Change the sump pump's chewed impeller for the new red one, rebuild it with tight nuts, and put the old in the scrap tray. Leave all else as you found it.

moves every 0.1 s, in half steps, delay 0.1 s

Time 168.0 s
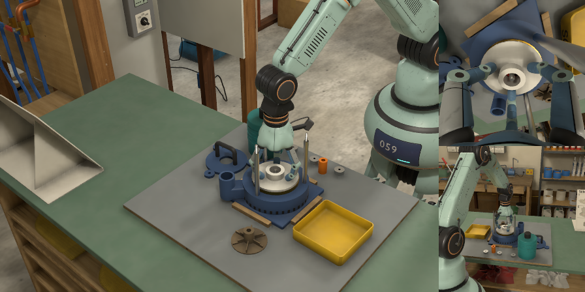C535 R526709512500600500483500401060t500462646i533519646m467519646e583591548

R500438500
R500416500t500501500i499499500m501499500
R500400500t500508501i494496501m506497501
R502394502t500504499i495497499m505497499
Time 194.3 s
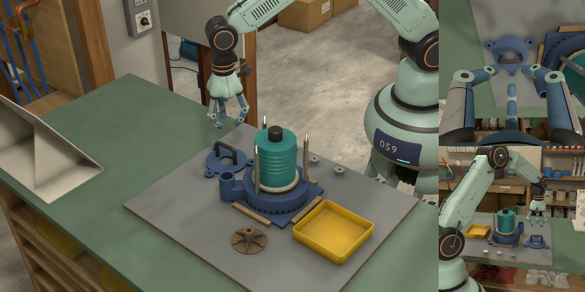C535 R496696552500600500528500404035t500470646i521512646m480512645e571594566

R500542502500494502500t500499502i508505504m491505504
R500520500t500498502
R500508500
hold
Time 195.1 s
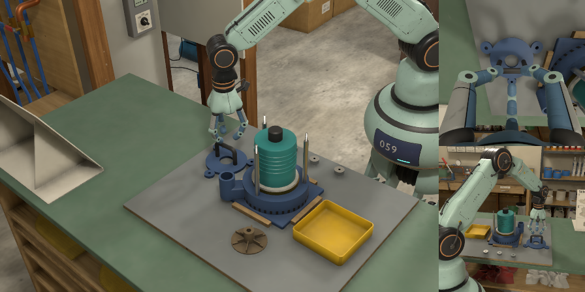C535 R495707552500600500533500405035t500474646i522513647m478513646e568598565

R498540498
R498544500
R500538500
R500524500
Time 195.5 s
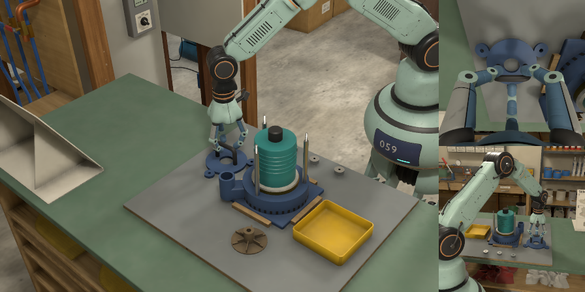C535 R495716552500600500533500405035t500474647i522513647m478513646e564602564

hold
R500502500500498500500
hold
R500500500500500500500
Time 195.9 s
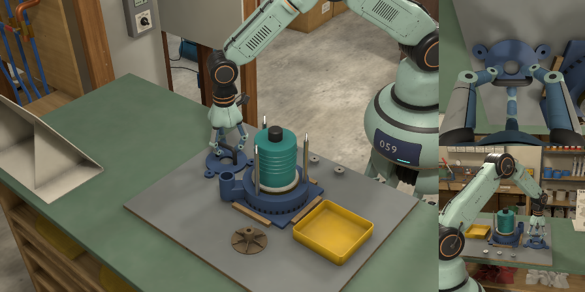C535 R495718552500600500533500406035t500474647i522513647m478513646e564603564

Rt500505500i495497500m504498500
hold
Rt500505500m504498500
Rt500505500i495497500m504497500
Rt500505500i495497500m504497500
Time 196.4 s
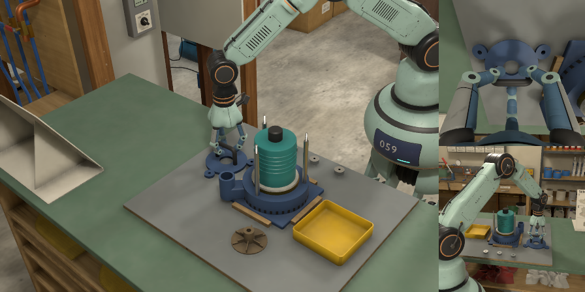C535 R495718552500600500533500406026t500479647i518510647m482511646e564603564

Rt500505500i495497500m504497500
Rt500505500i495497500m504498500
Rt500505500i495497500m504498500
Rt500505500i495497500m504498500
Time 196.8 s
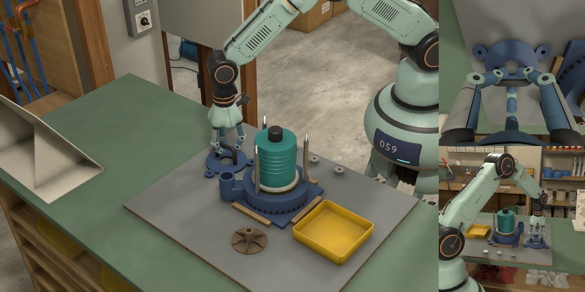C535 R495718552500600500533500406014t500485647i513507647m486508647e564603564

Rt500505500i495497500m504497500
Rt500505500i495497500m504497500
Rt500506500i495497500m501500500
R500500500t500506499
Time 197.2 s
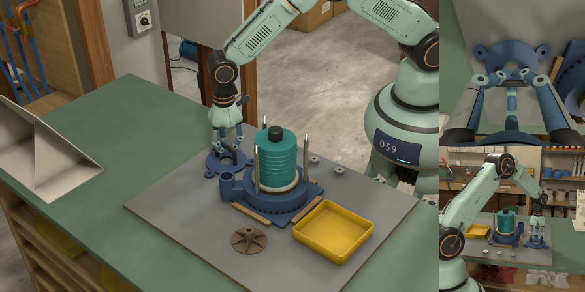C535 R495718552500600500533500406006t500489647i508505647m489506647e564603564

Rt500504498i495497497m506497497
Rt500509494i488493491m514492492
Rt500514490i481489485m521488486
Rt500511493i486492490m516491490
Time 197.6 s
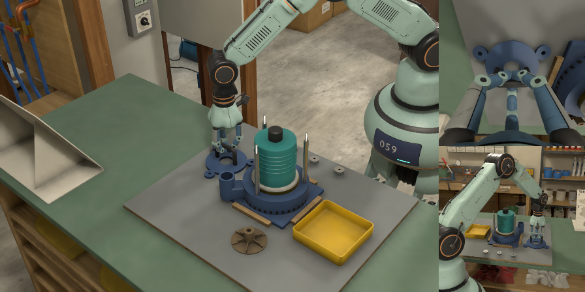C535 R495718552500600500533500406000t500493646i504503646m491505646e564603564

hold
Ri487492491
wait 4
R500494500
R500492500
hold
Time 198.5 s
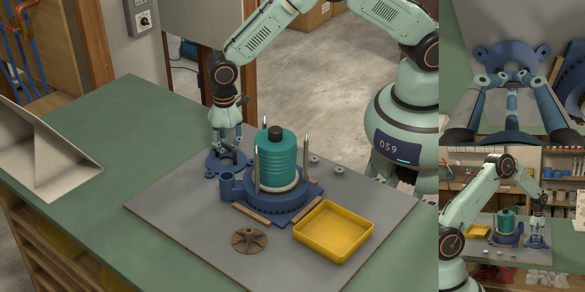C535 R495718552500600500533500406000t500493646i504503646m492505646e564603564

hold
hold
R500476500
R502452500
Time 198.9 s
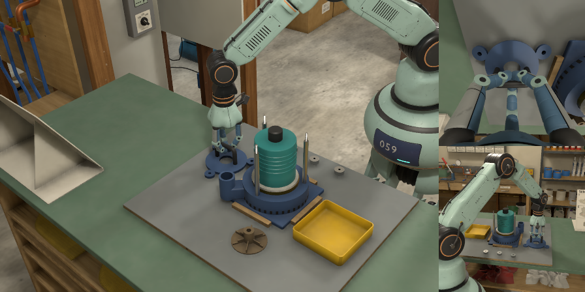C535 R495718552500600500533500406000t500493646i504503646m492505646e564603564

R502424500
R502402500t500512494i485491490m516490490
R502388500500502500500t500513492i483490487m518489488
R504386496t500515492i481489486m520488487
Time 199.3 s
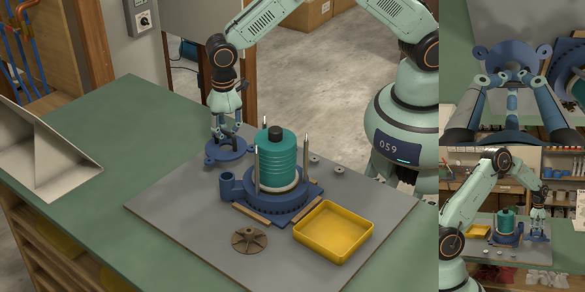C535 R495700552500600500533500406000t500493646i504503646m492505646e571594566

R508390492500504498500t500515491
R510390486
R516392480500504500500m519489486
R522394474500504500500
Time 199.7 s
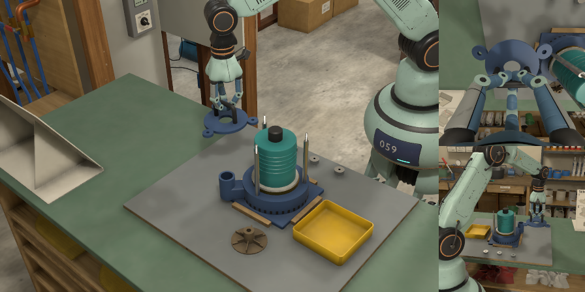C535 R496679550500600500531500405000t500493646i504503646m492505646e577589566

R530400464500504500500
R536410454
R545422442500504500500
R553436430
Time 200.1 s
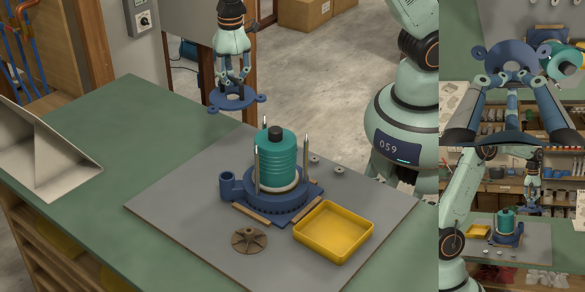C535 R502658543499600500528501404000t500493646i504503646m492505646e586583565

R561458423498504498500
R565480419498504498500
R567504419500504498500
R563524423500504500500
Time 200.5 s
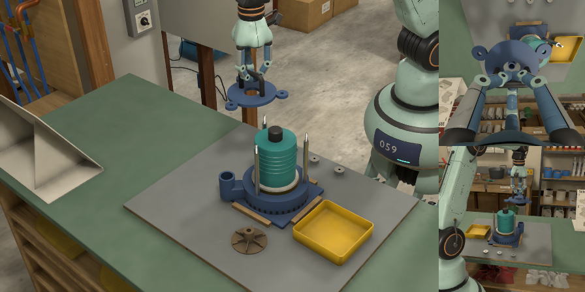C535 R515649527500600500525500403000t500493646i504503646m493505646e595578562

R547542440
R530550460498502500500
R514544482
R504530496
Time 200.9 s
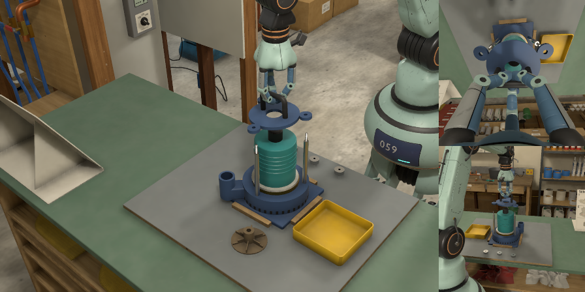C535 R526658513500600501523501403000t500493646i504503646m493505646e599578558

R502514500
hold
R500496500
hold
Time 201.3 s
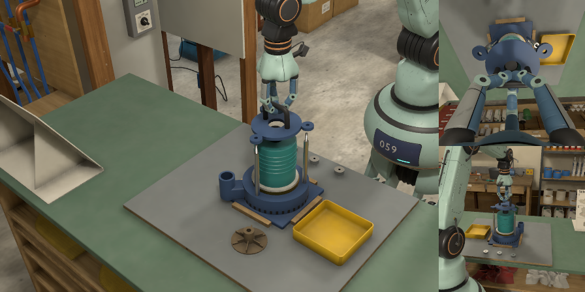C535 R527662513500600500523500403000t500493646i504503646m493505646e599578557

hold
hold
hold
hold
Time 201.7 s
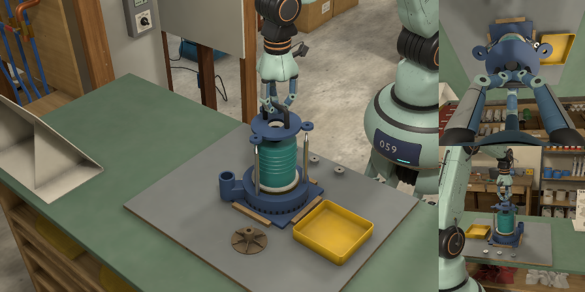C535 R526662513500600500523500403000t500493646i504503646m493505646e598578557

hold
R500500502
hold
hold
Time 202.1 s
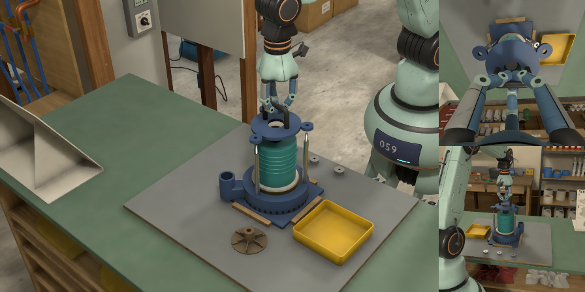C535 R526663513500600500523500403000t500493646i504503646m493505646e598578557

hold
R502496500500498500500
R500500500500494500500
R500504502
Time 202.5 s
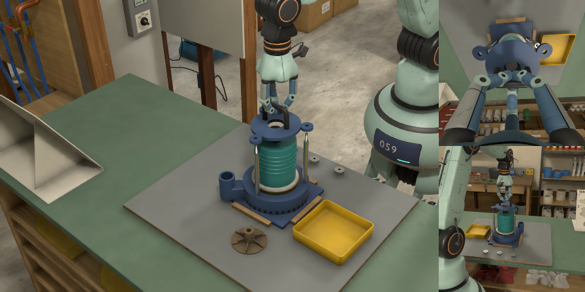C535 R526663513500600500524500403000t500493646i504503646m493505646e598578557

R500506502500498500500
R500506502
R500506500
R500506500
